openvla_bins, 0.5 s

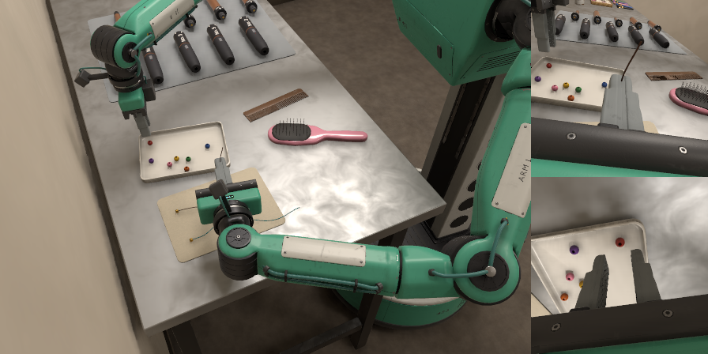R -273 -115 1059, 8 66 75, -20 -73 66, 24. L -87 -22 906, -22 -70 68, 98 -18 13, 0. Base. Camera 789, -3 -65 -76

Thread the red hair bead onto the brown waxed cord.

128 139 140 131 123 133 56 128 128 128 128 128 128 0 128 128 128
